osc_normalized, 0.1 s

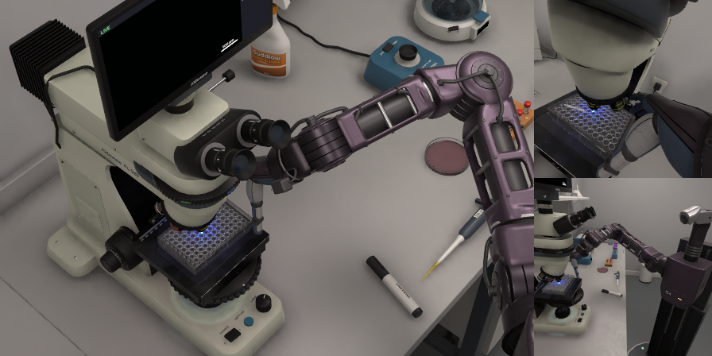R 482 -353 216, 31 27 -91, 76 -64 7, 81, tips 13 -11 103, 21 113 89, 3 97 104, -12 101 98, -30 101 74. Camera 453 492 1298, -2 -64 -77, -100 5 -2

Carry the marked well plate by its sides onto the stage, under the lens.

[0.000, 0.000, 0.000, 0.000, 0.000, 0.000, -1.00, 0.000, 0.000, 0.000, 0.000, 0.000, 0.000, 0.000, 0.000, 0.000, 0.000, 0.000, 0.000, 0.000, 0.000, 0.000]
